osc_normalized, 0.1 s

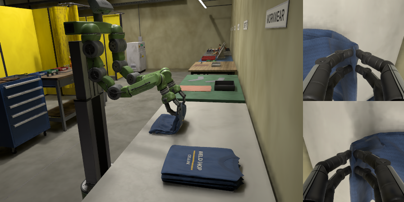R 624 -165 945, 48 -1 -88, -88 2 -48, 0, tips 18 -9 148, 18 8 147, -18 8 146, -18 -9 147. L 628 51 945, 48 0 -88, 88 -1 48, 1, tips 18 10 146, 18 -8 146, -18 -9 147, -18 10 147. Base. Camera 871 -1580 1448, -27 92 -28, 96 27 -5

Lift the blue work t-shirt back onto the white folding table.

[0.061, 0.000, -0.062, -0.002, 0.010, 0.000, 1.00, 0.000, 0.000, 0.000, 0.000, 0.000, 0.000, 0.000, 0.000, 0.000, 0.000, 0.000, 0.000, 0.066, -0.002, -0.063, -0.013, 0.020, 0.002, 1.00, 0.000, 0.000, 0.000, 0.000, 0.000, 0.000, 0.000, 0.000, 0.000, 0.000, 0.000, 0.000, 0.000, 0.000, 0.000]
